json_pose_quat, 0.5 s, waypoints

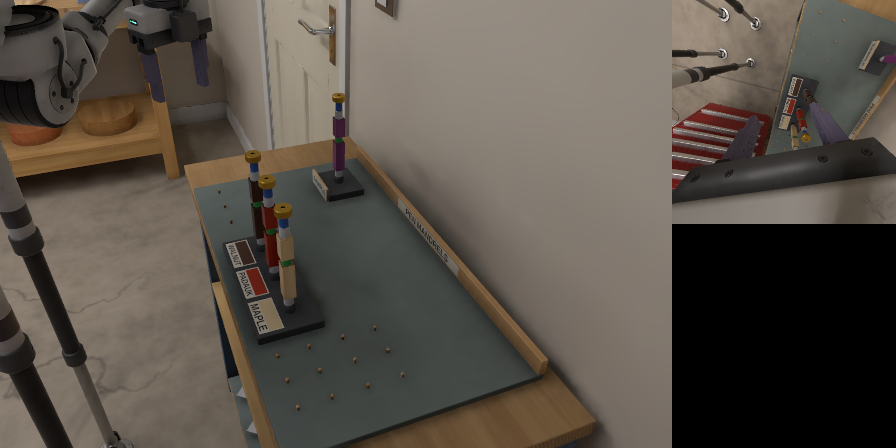R 452 -65 347, 0 0 -100, 88 48 0, 70. Base. Camera 390 -927 685, 28 76 -58, 94 -34 0
{"arm": {"position": [0.452, -0.065, 0.347], "rotation": [0.001, 0.510, 0.860, -0.001], "gripper": 0.070}, "base": [0.000, 0.000, 0.000]}

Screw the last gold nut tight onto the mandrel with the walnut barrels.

{"done": true}
